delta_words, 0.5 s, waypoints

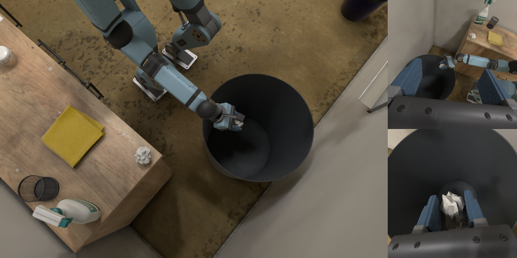R 173 1072 278, 74 66 -13, -18 0 -98, 40. L 314 554 516, -45 44 -78, -88 -7 47, 94. Camera 1758, 0 97 23, 100 0 0

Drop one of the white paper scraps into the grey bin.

R right 37 down 41 away 13 ccw 3 open 40 L right 0 tipaway 0
